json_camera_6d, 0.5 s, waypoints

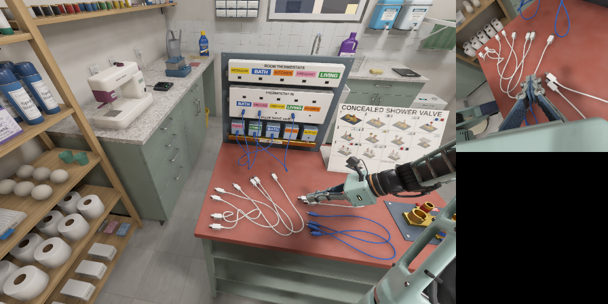R 296 159 673, -62 35 70, 56 -44 71, 0. Base. Camera 636, 0 -77 -64
{"arm": {"position": [0.296, 0.159, 0.673], "rotation": [-0.554, -0.829, -0.073, 0.559, -0.435, 0.706], "gripper": 0.000}, "base": [0.000, 0.000, 0.000]}

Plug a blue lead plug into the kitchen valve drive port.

{"arm": {"position": [0.319, 0.168, 0.631], "rotation": [-0.686, -0.722, 0.089, 0.570, -0.457, 0.683], "gripper": 0.023}, "base": [0.000, 0.000, 0.000]}
